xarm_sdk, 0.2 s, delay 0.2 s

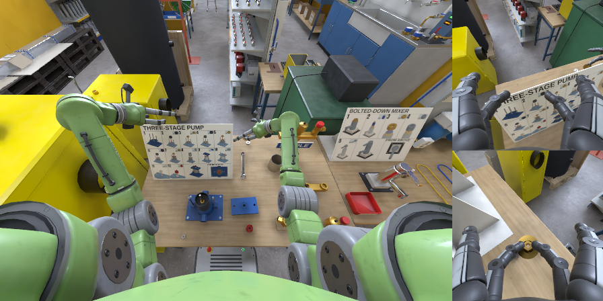R 648 -106 149, 42 57 -71, 81 -59 1, 126, tips 18 -89 140, 18 84 142, -18 14 149, -18 -13 148. L 567 284 346, 72 -26 -64, -34 -94 0, 126, tips 18 85 141, 18 -84 142, -18 -39 147, -18 39 147. Base. Head 0 55. Camera 105 0 753, 57 0 -82, 0 -100 0
right.set_servo_cartesian([647.7, -105.6, 148.5, 179.2, -45.1, 54.7])
right.set_gripper_position(850)
right.move_thumb(18.4, -88.9, 140.1)
right.move_index(18.4, 84.1, 141.9)
right.move_middle(-18.4, 13.7, 148.6)
right.move_ring(-18.4, -13.1, 148.4)
left.set_servo_cartesian([566.7, 283.6, 346.2, 179.9, -50.1, -19.7])
left.set_gripper_position(850)
left.move_thumb(18.4, 85.5, 140.9)
left.move_index(18.4, -84.2, 141.7)
left.move_middle(-18.4, -38.9, 146.7)
left.move_ring(-18.4, 39.2, 146.6)
base.move(0.0, 0.0, 0.0)
head.move(0.0, 54.9)

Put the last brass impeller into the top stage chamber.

right.set_servo_cartesian([620.1, -135.9, 206.6, 179.7, -44.9, 54.7])
right.move_thumb(18.4, -89.1, 140.3)
right.move_index(18.4, 83.5, 142.0)
right.move_middle(-18.4, -0.2, 143.3)
right.move_ring(-18.4, 0.6, 143.2)
left.set_servo_cartesian([567.1, 283.9, 346.1, 180.0, -50.2, -19.8])
left.set_gripper_position(849)
left.move_thumb(18.4, 86.2, 141.2)
left.move_index(18.4, -85.0, 142.0)
left.move_middle(-18.4, -38.8, 146.8)
left.move_ring(-18.4, 38.8, 146.4)
base.move(-0.1, 0.2, 0.0)
